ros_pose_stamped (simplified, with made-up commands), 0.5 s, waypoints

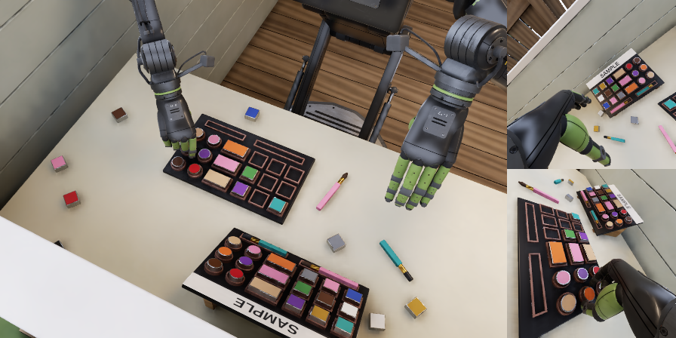R 509 -200 29, 1 0 -100, 70 71 1, 20, tips 14 23 124, 15 70 125, 7 44 65, -10 41 57, -22 41 52. L 529 262 293, 0 0 -100, -100 0 0, 96, tips 15 12 123, 21 -106 124, 4 -106 125, -13 -107 122, -28 -104 102. Base. Camera 1008 226 965, -47 -24 -85, -45 89 0
right_pose: {position: {x: 0.5090, y: -0.2002, z: 0.0293}, orientation: {x: 0.378, y: 0.926, z: 0.003, w: 0.002}}
right_gripper: {position: 0.0195}
right_thumb: {thumb_x: 0.0143, thumb_y: 0.0227, thumb_z: 0.1244}
right_index: {index_x: 0.0146, index_y: 0.0703, index_z: 0.1250}
right_middle: {middle_x: 0.0067, middle_y: 0.0441, middle_z: 0.0648}
right_ring: {ring_x: -0.0102, ring_y: 0.0409, ring_z: 0.0575}
right_little: {little_x: -0.0222, little_y: 0.0413, little_z: 0.0524}
left_pose: {position: {x: 0.5290, y: 0.2619, z: 0.2927}, orientation: {x: 0.707, y: -0.707, z: -0.001, w: 0.001}}
left_gripper: {position: 0.0960}
left_thumb: {thumb_x: 0.0150, thumb_y: 0.0120, thumb_z: 0.1231}
left_index: {index_x: 0.0211, index_y: -0.1056, index_z: 0.1242}
left_middle: {middle_x: 0.0040, middle_y: -0.1062, middle_z: 0.1253}
left_ring: {ring_x: -0.0126, ring_y: -0.1069, ring_z: 0.1215}
left_little: {little_x: -0.0282, little_y: -0.1044, little_z: 0.1022}
base: {forward: 0.0000, left: 0.0000, turn_left: 0.000}

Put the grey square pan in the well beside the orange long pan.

right_pose: {position: {x: 0.5089, y: -0.2003, z: 0.0293}, orientation: {x: 0.378, y: 0.926, z: 0.003, w: 0.002}}
right_gripper: {position: 0.0210}
right_thumb: {thumb_x: 0.0145, thumb_y: 0.0224, thumb_z: 0.1244}
right_index: {index_x: 0.0145, index_y: 0.0715, index_z: 0.1251}
right_middle: {middle_x: 0.0057, middle_y: 0.0439, middle_z: 0.0733}
right_ring: {ring_x: -0.0102, ring_y: 0.0403, ring_z: 0.0635}
right_little: {little_x: -0.0212, little_y: 0.0394, little_z: 0.0579}
left_pose: {position: {x: 0.5289, y: 0.2618, z: 0.2928}, orientation: {x: 0.707, y: -0.707, z: -0.001, w: 0.001}}
left_gripper: {position: 0.0749}
left_index: {index_x: 0.0157, index_y: -0.1056, index_z: 0.1242}
left_middle: {middle_x: 0.0050, middle_y: -0.0474, middle_z: 0.0904}
left_ring: {ring_x: -0.0105, ring_y: -0.0422, ring_z: 0.0928}
left_little: {little_x: -0.0231, little_y: -0.0521, little_z: 0.1004}
base: {forward: 0.0001, left: 0.0001, turn_left: 0.000}
